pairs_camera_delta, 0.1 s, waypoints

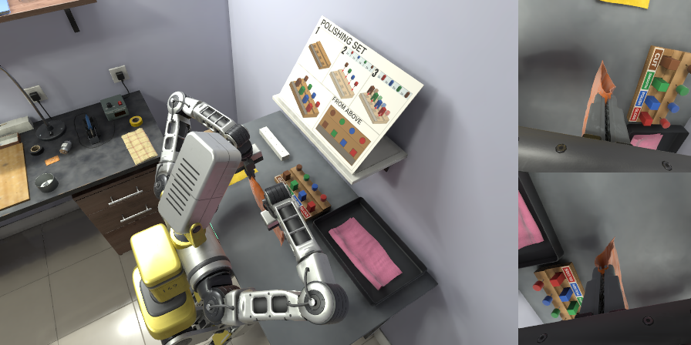R 77 172 1031, 13 52 84, -88 45 -14, 2. L -30 9 1163, 18 59 78, 88 -45 14, 2. Base. Camera 1881, -1 -63 -78

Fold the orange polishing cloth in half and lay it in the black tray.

R: position x=-1 y=+1 z=+1 rotation rx=+0.0 ry=-0.2 rz=+0.0 grip=+1 | L: position x=-1 y=+0 z=+1 grip=+1 | base forward=+0 left=+0 turn_left=+0.0
